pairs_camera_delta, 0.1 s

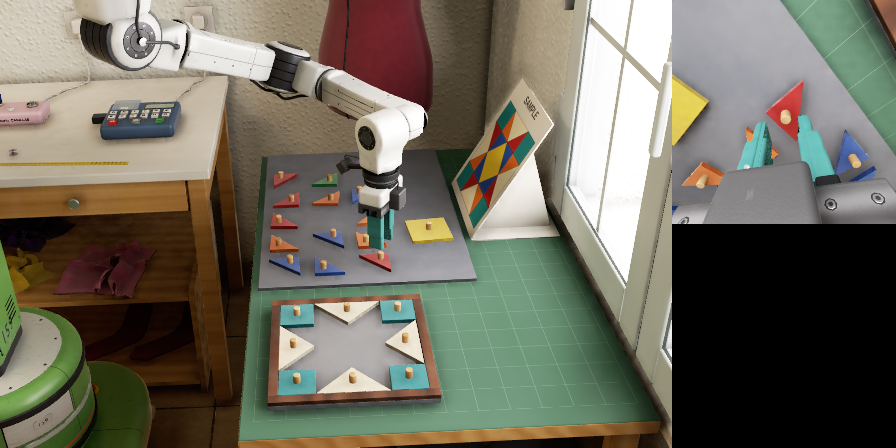R 88 26 1634, 3 86 51, -48 45 -75, 30. Base. Camera 1652, -3 -86 -51

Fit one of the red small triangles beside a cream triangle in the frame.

position x=+0 y=+15 z=+7 | base forward=+0 left=+0 turn_left=+0.0
